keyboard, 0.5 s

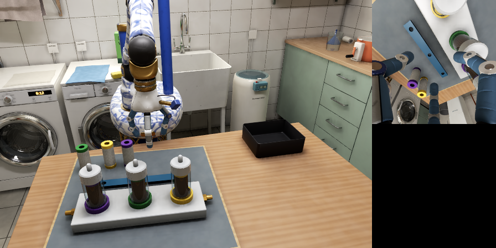R -116 424 725, 0 100 -1, -81 -1 -58, 75, tips 0 -46 146, 39 23 146, -39 23 147. Base. Camera 1507, -1 47 88, 100 2 0

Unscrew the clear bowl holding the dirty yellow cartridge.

> d45 r10 s33 e53
